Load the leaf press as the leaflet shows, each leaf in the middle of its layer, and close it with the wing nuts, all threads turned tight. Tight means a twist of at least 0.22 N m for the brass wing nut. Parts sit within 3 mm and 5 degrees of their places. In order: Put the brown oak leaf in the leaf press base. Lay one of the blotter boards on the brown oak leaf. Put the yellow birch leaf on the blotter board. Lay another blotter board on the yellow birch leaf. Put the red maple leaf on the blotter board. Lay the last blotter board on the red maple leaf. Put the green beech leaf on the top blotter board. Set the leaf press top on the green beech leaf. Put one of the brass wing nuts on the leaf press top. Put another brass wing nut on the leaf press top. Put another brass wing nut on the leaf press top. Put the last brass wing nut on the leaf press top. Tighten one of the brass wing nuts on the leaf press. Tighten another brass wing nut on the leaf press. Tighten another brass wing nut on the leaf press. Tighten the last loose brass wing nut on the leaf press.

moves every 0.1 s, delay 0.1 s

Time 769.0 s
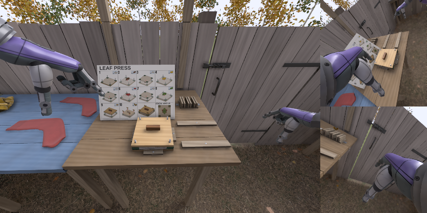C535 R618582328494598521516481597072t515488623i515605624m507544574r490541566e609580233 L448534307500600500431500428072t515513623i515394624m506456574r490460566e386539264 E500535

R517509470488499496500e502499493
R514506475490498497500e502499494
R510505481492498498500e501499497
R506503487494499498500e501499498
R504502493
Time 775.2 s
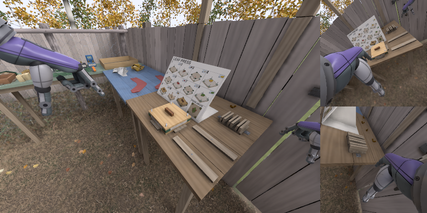C535 R627586312500600500513500599072t515488623i515605624m507544574r490541566e610580230 L448535308501600500431501428072t515513623i515394624m506456574r490460566e386539264 E500535

B501462544
B501462545
B501462544
B501463543
B501464541
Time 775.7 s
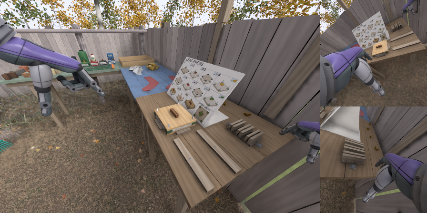C535 R627586312500600500513500599072t515488623i515605624m507544574r490541566e610580229 L448535308501600500431501428072t515513623i515394624m506456574r490460566e386539264 E500535

B501466539
B500470534
B500473532
B500476528
B500479524
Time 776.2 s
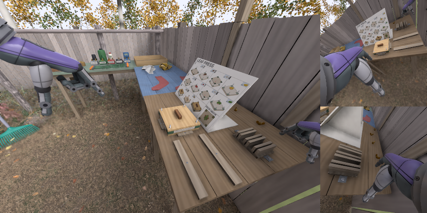C535 R626587312500600500513500599072t515488623i515605624m507544574r490541566e610580230 L448535308500600500431500428072t515513623i515394624m506456574r490460566e386539264 E500535

B500482520
B500487516
B500491511
B500495505
B502496503
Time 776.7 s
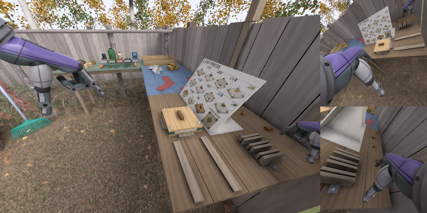C535 R626587312500600500513500599072t515488623i515605624m507544574r490541566e610580230 L448534308500600500431500428072t515513623i515394624m506456574r490460566e386539264 E500535

B506492505
B512484510
B517476514
B520473516
B518475515
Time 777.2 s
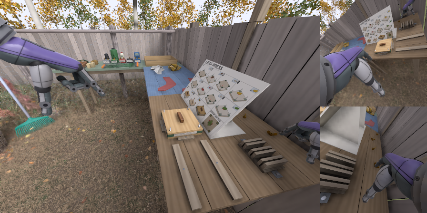C535 R627586312500600500513500599072t515488623i515605624m507544574r490541566e610580230 L448535308501600500431501428072t515513623i515394624m506456574r490460566e387539264 E500535

B514480512
B508489507
hold
hold
hold
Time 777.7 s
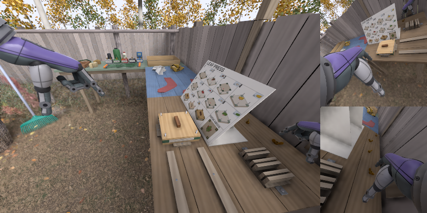C535 R626587312500600500513500599072t515488623i515605624m507544574r490541566e609580229 L448534307500600500431500428072t515513623i515394624m506456574r490460566e386539264 E500535

hold
hold
hold
hold
hold
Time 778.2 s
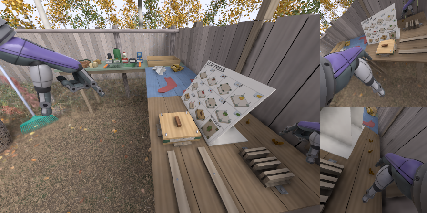C535 R626586312500600500513500599072t515488623i515605624m507544574r490541566e610580229 L448535308500600500431500428072t515513623i515394624m506456574r490460566e386539264 E500535

hold
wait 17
R501504506500507500500t500501500i500496501
R502507512500514500500t500506502i500487502
R502508514500516500500t500511501i500483501
R502509515500517500500t500515501i500486501
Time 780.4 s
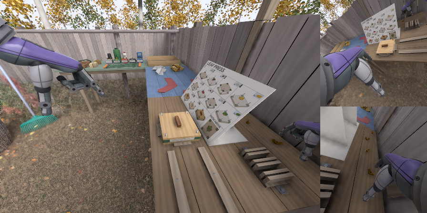C535 R627588315500600500525500597063t516491624i515596625m507544574r490541566e609581231 L448535308500600500431500428072t515513623i515394624m506456574r490460566e386539264 E500535

R503509514500517500500i500488500
R502508513500515500500t500510500i500488500
R501505508500509499500t500511500i500489500
Rt500511500i500488500
Rt500509500i500495500
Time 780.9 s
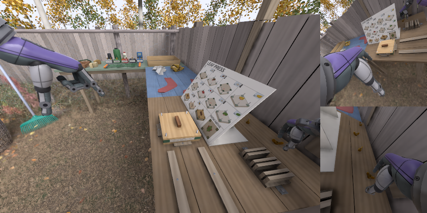C535 R628592321500600499548500588033t516511625i515575626m507544574r490541566e607581236 L448535308500600500431500428072t515513623i515394624m506456574r490460566e386539264 E500535

Rt500509500i500495500
Rt500509500
Rt500501499i500495499
Rt500507498i501490498m500500498r500500498
Rt499500500i499500500m499500500r500499500
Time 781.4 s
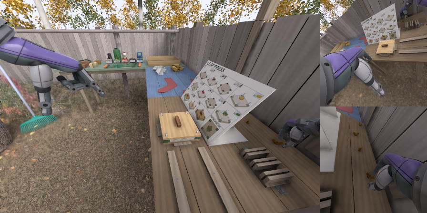C535 R628592321500600500548500588019t516522624i515567625m507544574r490541566e607582236 L448535308500600500431500428072t515513623i515394624m506456574r490460566e386539264 E500535

R500501501t500507499i500497499m499500500r500500499
R503506507t499499501i499505501m500500501r500500501
R505511512t500501501m500500501
R504515510t500499501
R501515504i500501500
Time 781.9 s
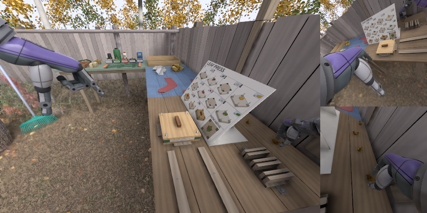C535 R629595324500600499547500588016t515525625i515568625m506544574r490540566e607581237 L448535308500600500431500428072t515513623i515394624m506456574r490460566e386539264 E500535

R500510500
hold
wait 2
Rt500506500i500496500
hold
Rt500507499i500496500
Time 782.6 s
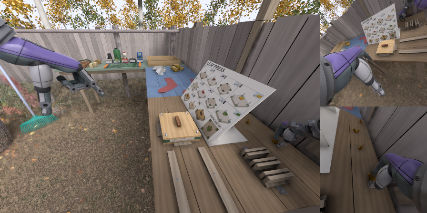C535 R629598325500600500547500588014t515526625i515566625m506544574r490540566e606583237 L448535308500600500431500428072t515513623i515394624m506456574r490460566e386539264 E500535

Rt500507499i500495500
Rt500506499
Rt500504500i501495500
Rt500503500i501494500
R500502500500500501500t500499500i501495500
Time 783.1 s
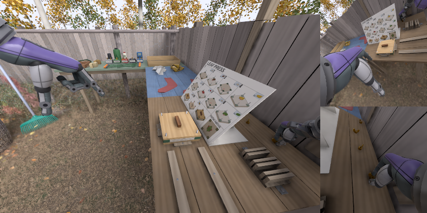C535 R630598325501600500548500588004t515534624i516562626m506544574r490540566e606583237 L448535308500600500431500428072t515513623i515394624m506456574r490460566e386539264 E500535

Rt500503499i500495498m500500499
Rt501508497i501492496m500500497r500500497
R499502499t501510497i501493497
Ri501492498m500500497r500500497
Rm500500497r500500497
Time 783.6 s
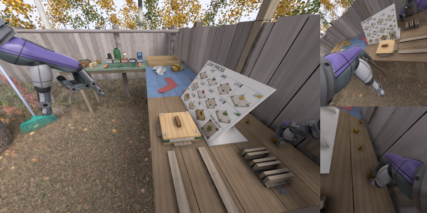C535 R630598325500600500548500588002t516535624i516560625m506544572r490540564e606583237 L448535308500600500431500428072t515513623i515394624m506456574r490460566e386539264 E500535

Rm500500497
Rt500508498m500500497r500500497
R499496499
R498488499m500500497r500501497
R492480496500498500500
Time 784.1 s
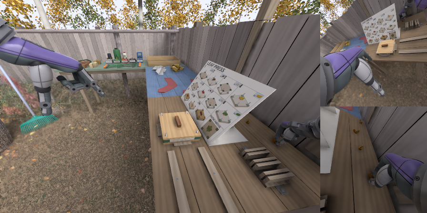C535 R629598325500600500547500588002t515535624i516559626m506544568r490540559e606583237 L448535308500600500431500428072t515513623i515394624m506456574r490460566e386539264 E500535

R481479491500494500500m500500497r500501498
R469481486500491500500
R461484482500488500500m500500497r500501499
R456487479499487500500
R453488478499486500500
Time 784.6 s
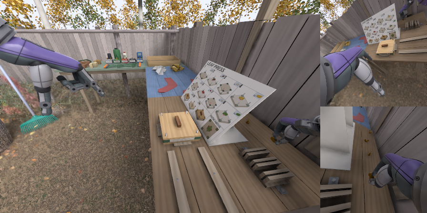C535 R615587318500600500534499594002t515535624i516559626m506544563r490542557e607582235 L448535308500600500431500428072t515513623i515394624m506456574r490460566e386539264 E500535

R452488478500486501500e501501490
R452488477500486501500e510490486
R453488480499486501500e515484489
R452488484499485501500e516480496
R451490493499485501500e515479506
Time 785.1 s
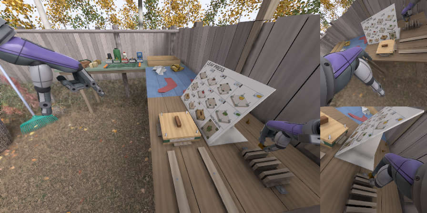C535 R589581307501600500509500600002t515535624i516559626m506544563r490542556e610580229 L448534308500600500431500428072t515513623i515394624m506456574r490460566e386539264 E500535

R451492502500485501500
R451493510500486501500
R451494516500486501500
R451494521500485501500e484500548
R451495523500485501500e475506550
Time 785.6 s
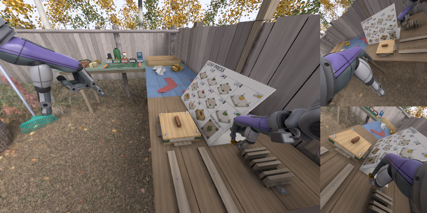C535 R564577310501600500483500598002t515535624i516559626m506544563r490542556e613571241 L448535308500600500431500428072t515513623i515394624m506456574r490460566e386539264 E500535

R452496526500486501500
R455497528500487501500
R456498532501486501500
R460500535501487500500
R462501536501488500500
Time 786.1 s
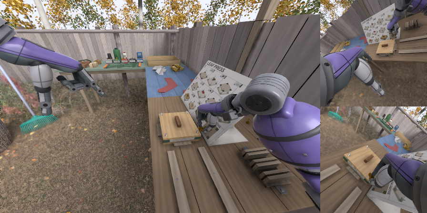C535 R539576325500600499458501591002t515535624i516559626m506544563r490542556e598573266 L448535308500600500431500428072t515513623i515394624m506456574r490460566e386539264 E500535

R461501537500487501500
R461501538500487501500
R463501538501488501500
R463502538501488501500
R463502537501488500500
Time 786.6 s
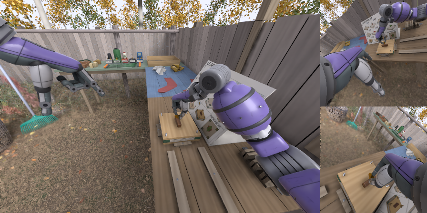C535 R518576345500600499438501578002t515535624i516559626m506544563r490542556e579570283 L448535308500600500431500428072t515513623i515394624m506456574r490460566e386539264 E500535

R464502535501489500500
R469502531501490501500
R477507524501492501500
R487513515
R494514507501499501500
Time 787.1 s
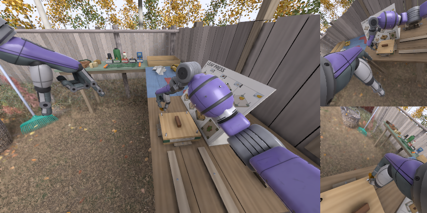C535 R502578360501600499424501565002t515535624i516559626m506544563r490542556e561562293 L448535308500600500431500428072t515513623i515394624m506456574r490460566e386539264 E500535

R499509502
R500502501
R500499501501500500500
R500500500
hold
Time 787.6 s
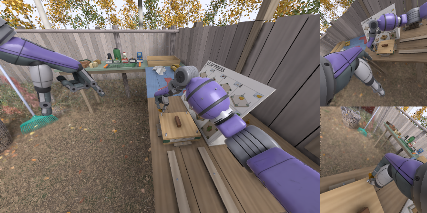C535 R501581362500600500424500565002t515535624i516559626m506544563r490542556e560563293 L448535308500600500431500428072t515513623i515394624m506456574r490460566e386539264 E500535

hold
hold
R501502500
R501504500
R501505499
R500505499
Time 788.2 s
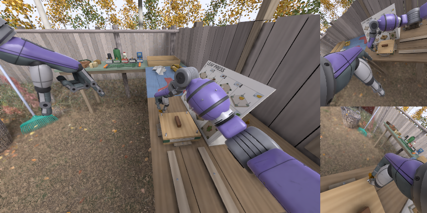C535 R502582362500600500424500565002t515535624i516559626m506544563r490542556e560563292 L448535308500600500431500428072t515513623i515394624m506456574r490460566e386539264 E500535

R500506500
R500506501
R500504500
hold
hold
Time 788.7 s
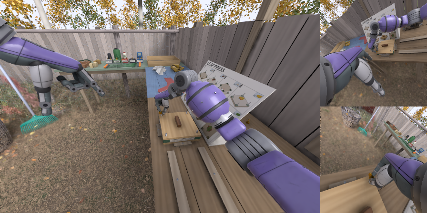C535 R502585361500600500424500565002t515535624i516560626m506544563r490542556e560565292 L448535308500600500431500428072t515513623i515394624m506456574r490460566e386539264 E500535

hold
R500502500
R500504500
R500505500
R500504500
hold
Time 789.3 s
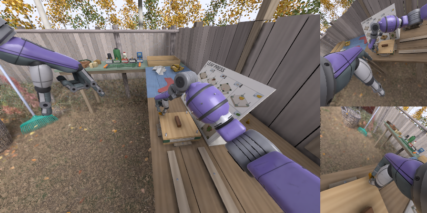C535 R502586361500600500424500565002t515535624i516560626m506544563r490542556e560565291 L448535308500600500431500428072t515513623i515394624m506456574r490460566e386539264 E500535

hold
hold
Rt501504499i501496499
Rt500499500i500499500
Ri500501500
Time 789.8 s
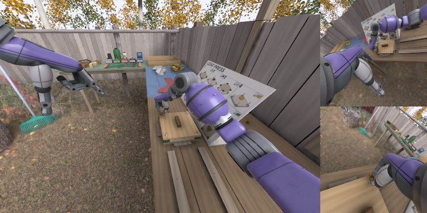C535 R502587361500600500424500565002t515535624i516560626m506544563r490542556e560566291 L448535308500600500431500428072t515513623i515394624m506456574r490460566e386539264 E500535

Rt500498500i500501500
Rt500498500i500502500
Rt500497500i499503500
Rt500492500i499508499m500501503r500499503
Rt500487500i500512499m500499504r500498506
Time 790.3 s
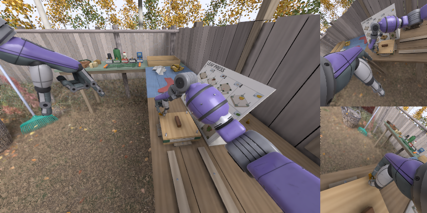C535 R502587361500600500424500565007t515532624i515563626m506544563r490542556e560566291 L448535308500600500431500428072t515513623i515394624m506456574r490460566e386539264 E500535

Ri500511500m500499508r500498506
Rt500493500i500506500m500500506r500499506
Rm500500506
Rm500500504
Rr500500501
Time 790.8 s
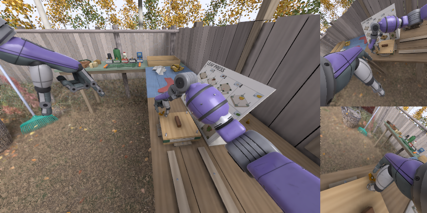C535 R502587361500600500424500565026t515519624i515575625m506543572r490540565e560566291 L448535308500600500431500428072t515513623i515394624m506456574r490460566e386539264 E500535

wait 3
R500499500
hold
R500496500
R500492500
R500484500
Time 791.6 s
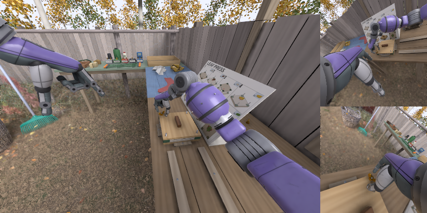C535 R502586361500600500424500565026t515518624i515575625m506543574r490540566e560565291 L448535308500600500431500428072t515513623i515394624m506456574r490460566e386539264 E500535

R500476500
R507477493500502500500
R519488481499506500500
R531497471499510500500
R537499465500512500500
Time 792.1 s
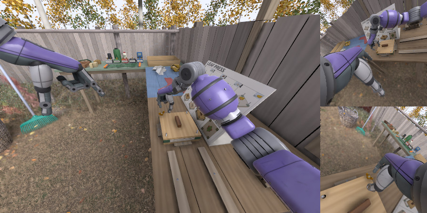C535 R507577356500600500428500570026t515518624i515575625m506543574r490540566e564563291 L448535308500600500431500428072t515513623i515394624m506456574r490460566e386539264 E500535

R539499462500513500500
R539499462499513500500
R539499462499513500500
R539499462499513500500
R539499462499512500500
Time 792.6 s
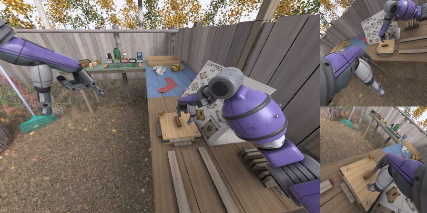C535 R528576336500600501447499585026t515518624i515575625m506543574r490540566e584572278 L448535308501600500431500428072t515513623i515394624m506456574r490460566e386539264 E500535

R540499462499513500500
R541500464499513500500
R544501466499514499500
R546502469499514499500
R548504474499514500500
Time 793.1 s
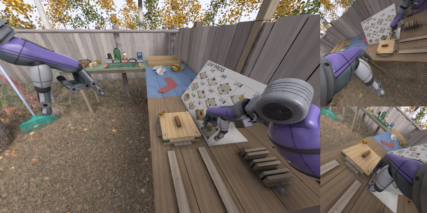C535 R547576319500600501466499594026t515518624i515575625m506543574r490540566e603574260 L448535308501600500431500428072t515513623i515394624m506456574r490460566e386539264 E500535

R549505477499514500500
R551505478499514500500
R550505482499513500500e512499454
R550507487499512499500e501509462
R551508494499511499500e496513471
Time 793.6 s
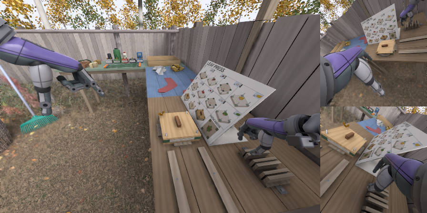C535 R576578306499600500494500600026t515518624i515575625m506543574r490540566e616570233 L448534308501600500431501428072t515513623i515394624m506456574r490460566e386539264 E500535

R551508501500508499500
R552509507500506499500
R553509511500505499500
R552509512500504500500
R552509513500503500500
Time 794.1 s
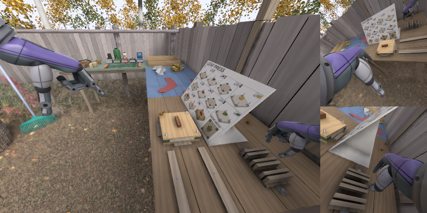C535 R604583308500600500506500600026t515518624i515575625m506543574r490540566e614574222 L448535308500600500431500428072t515513623i515394624m506456574r490460566e386539264 E500535

R547509517
R538509524500500499500
R523508533500497499500
R510507542500494499500e505484532
R501507548501491499500e499489540
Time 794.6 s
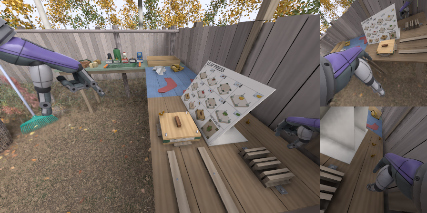C535 R623587321499600499505501600026t515518624i515575625m506543574r490540566e617569228 L448535308500600500431500428072t515513623i515394624m506456574r490460566e386539264 E500535

R495507551501490500500e491495547
R492507552501489500500
R492507550501489500500
R493506543501490499500
R494505534501492499500
